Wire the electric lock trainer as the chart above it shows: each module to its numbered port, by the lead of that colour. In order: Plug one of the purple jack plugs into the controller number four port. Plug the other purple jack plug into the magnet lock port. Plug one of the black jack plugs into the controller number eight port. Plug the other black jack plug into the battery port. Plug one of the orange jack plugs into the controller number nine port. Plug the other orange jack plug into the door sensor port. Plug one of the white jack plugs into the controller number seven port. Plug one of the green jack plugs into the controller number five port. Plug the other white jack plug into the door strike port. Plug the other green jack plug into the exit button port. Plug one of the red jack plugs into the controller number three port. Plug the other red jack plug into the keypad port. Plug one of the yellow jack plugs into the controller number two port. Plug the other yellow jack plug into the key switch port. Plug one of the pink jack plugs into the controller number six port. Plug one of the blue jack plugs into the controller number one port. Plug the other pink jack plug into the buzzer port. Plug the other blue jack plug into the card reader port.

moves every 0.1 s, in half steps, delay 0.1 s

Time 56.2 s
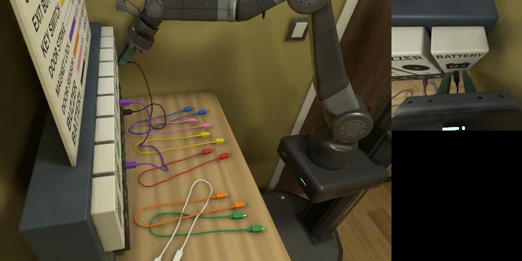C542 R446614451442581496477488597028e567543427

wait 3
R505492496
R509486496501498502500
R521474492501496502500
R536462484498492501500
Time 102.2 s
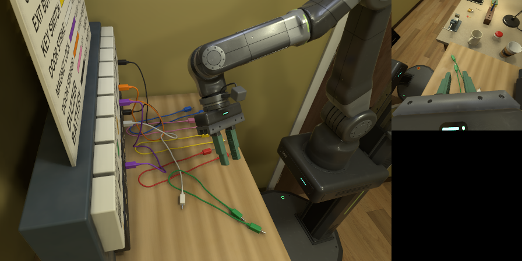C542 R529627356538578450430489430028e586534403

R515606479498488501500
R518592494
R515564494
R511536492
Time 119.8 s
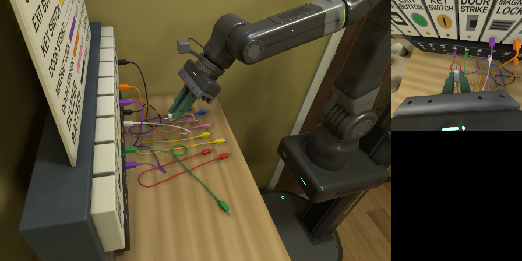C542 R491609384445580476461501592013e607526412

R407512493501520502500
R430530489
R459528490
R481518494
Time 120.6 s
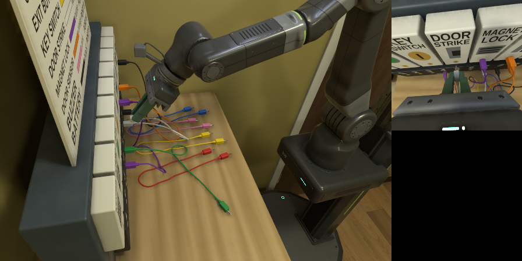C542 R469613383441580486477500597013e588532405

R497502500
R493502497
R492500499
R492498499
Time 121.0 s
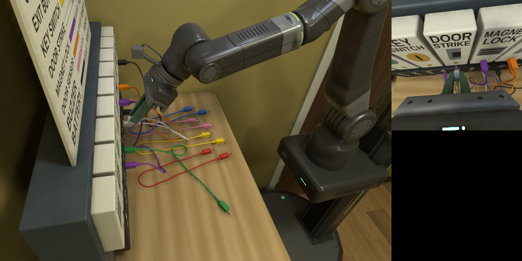C542 R467614382441580486477500597013e586533405

R493496500
R493498497
R493498497
R490498497500500500500
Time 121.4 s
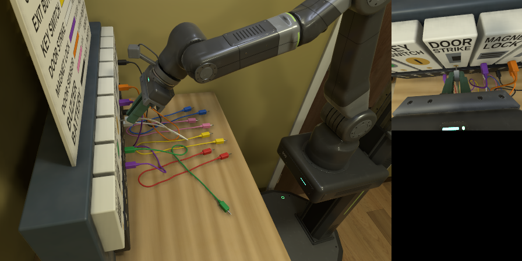C542 R466614382441580486477500597013e585534404

R488500497
R489502498
R489502498
R488502497
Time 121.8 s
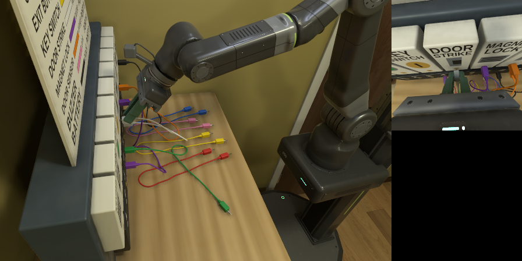C542 R464613382442580486477500597013e583535404

R485502496
R485502496
hold
R494502499
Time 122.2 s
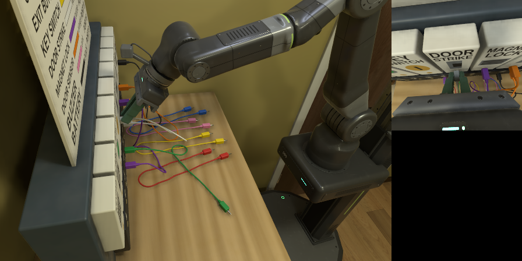C542 R463613381442580486477500597013e582535403

R497502500
hold
R498502501
hold
hold
R500500500
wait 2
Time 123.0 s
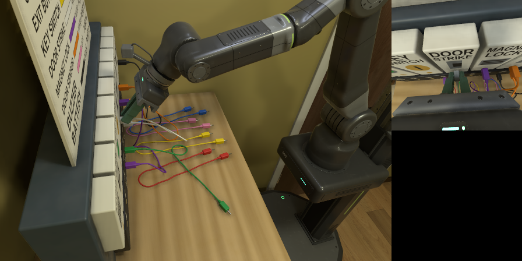C542 R463613382442580486477500597013e583535404

hold
R501498502
hold
hold
hold
R503498500
hold
hold
hold
R503498500500500500515
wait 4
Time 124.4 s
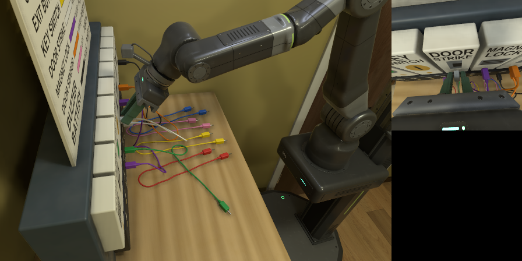C542 R463613381442580486477500597027e583535404

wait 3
R504496502
R511490502500498500500
R533478501500490500500
R557470501500480500500
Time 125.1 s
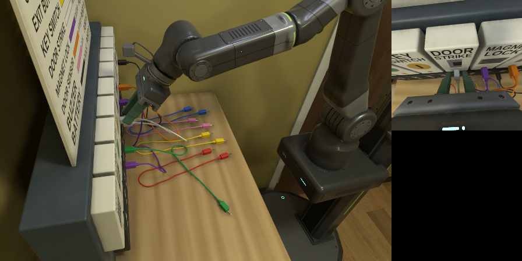C542 R466611381442580484474500597028e586533405

R582476498500464500500
R595490491500450500500
R595502485500440500500
R592510481500434500500
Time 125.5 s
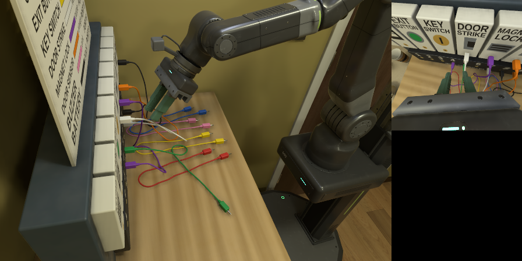C542 R482608380448580469448500586028e596529409

R590514477499430498500
R586516472499426498500
R579516470499422498500
R572516470502420499500
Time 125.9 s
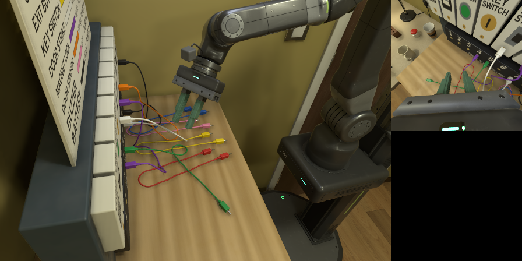C542 R502612374474580445409500542028e602527414

R567516469502420499500
R561516466499420498500
R554518461499420498500
R546522457500420500500
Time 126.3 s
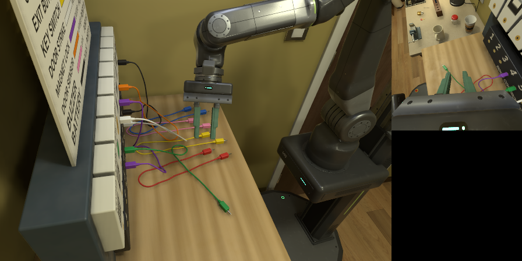C542 R515616367509580441401499485028e594529411

R537540456500424500500
R532564459500434497500
R526594474500456497500
R521612488500480500500
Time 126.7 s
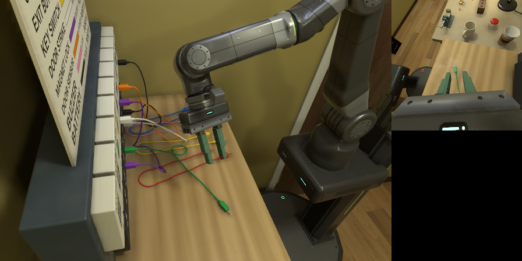C542 R521629359535580451419500441028e581536403

R518604494
R519582492
R515550489
R509524491
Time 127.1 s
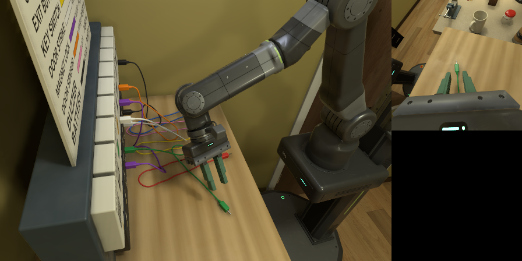C542 R525647357537580452420500439028e575540399

R505510496
R503502500
hold
hold
R503506498
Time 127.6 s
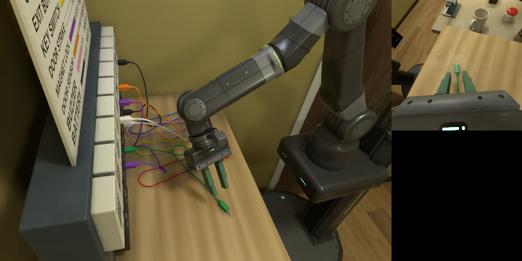C542 R525649356536580452420500440028e574540398

R507514493
R514524485
R518530480501500502500
R517530483
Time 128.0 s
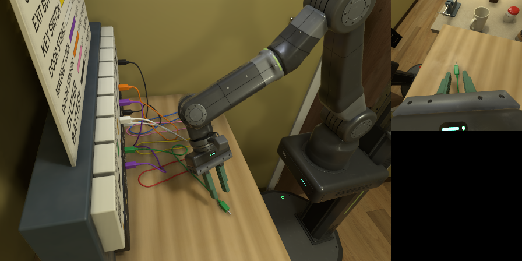C542 R527653354536580452420500440028e573542396

R514524485501500502500
R509516491
R506508495
hold
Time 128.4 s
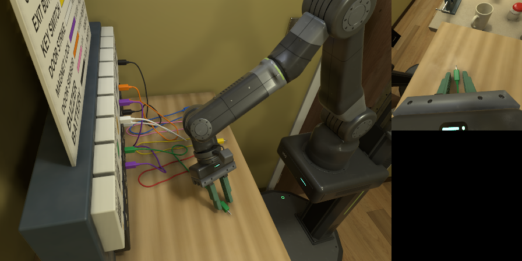C542 R529657351536581453420500440028e572543394

hold
hold
R501498502500500500472
hold
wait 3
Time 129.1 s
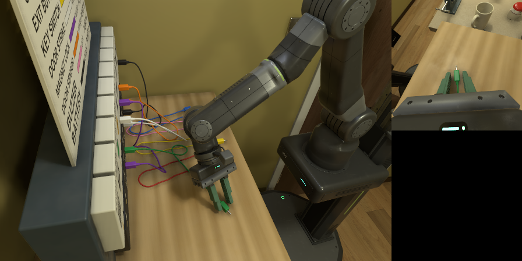C542 R529658351536581453420500440026e572543394

hold
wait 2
R503490500
R504476502
R510450507500508500500
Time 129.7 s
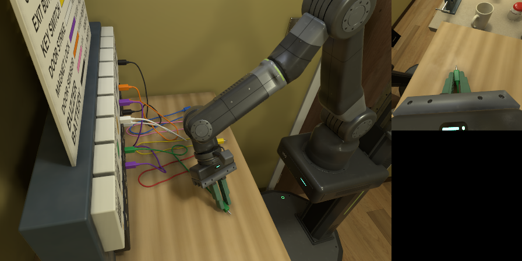C542 R529657351536581453420500440013e572543394

R515426514500520500500
R511414519500540500500
R501416519500560500500
R477428512500572500500
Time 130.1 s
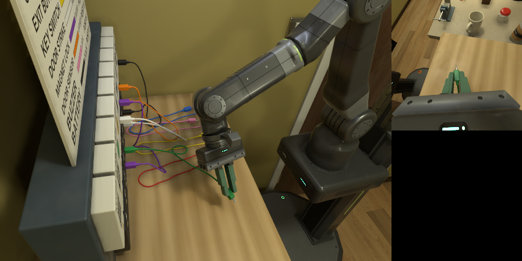C542 R531643353527581448412500453013e584535401

R455440506499574498500
R440450499499576498500
R436454497500576500500
R432456495500576503500
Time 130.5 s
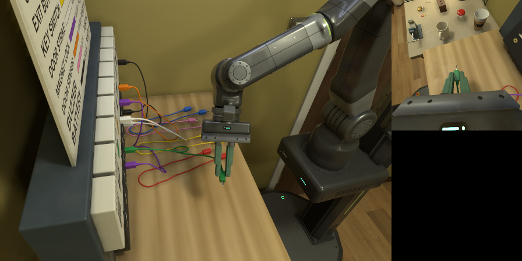C542 R521629355493581441401501514013e601528408

R429462494500574503500
R430466491500568503500
R433472489500562500500
R436476490500558500500
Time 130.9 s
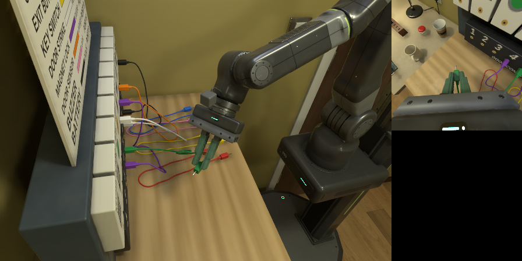C542 R506621353464580453421501561013e604527406

R436478490501556502500
R433478489500554503500
R429478487500552503500
R426480487501548502500
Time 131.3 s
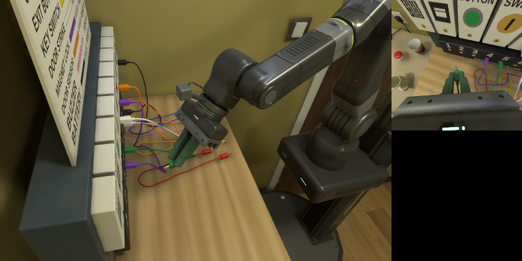C542 R494617352450581469448501585013e600529402

R427484488501542502500
R447490491500528503500
R469494495
R490496500500504500500
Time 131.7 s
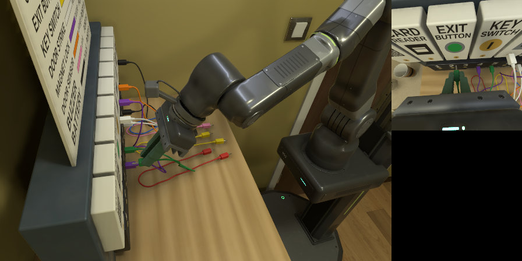C542 R478613349442580486476500597013e590534393

R498498501500502500500
hold
hold
hold
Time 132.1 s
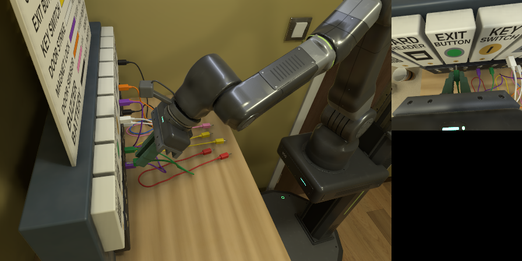C542 R477613348442580486477500597013e590534393

R498500501500500503500
R494500499499500506500
R492500499
R493498500
R491496501
